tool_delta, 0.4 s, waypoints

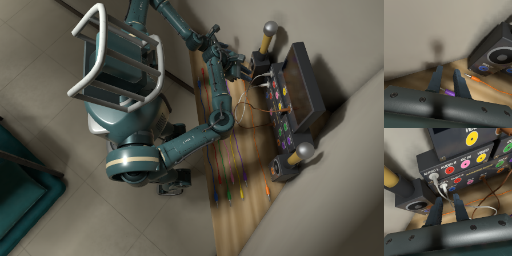R 189 989 605, 75 65 -5, -6 -1 -100, 24. L 111 1063 802, 73 63 27, 35 -1 -94, 24. Base. Camera 1981, -5 94 35, 100 5 0

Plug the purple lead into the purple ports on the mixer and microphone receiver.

R490574481472500522500 L497515496516499487500 B500500500
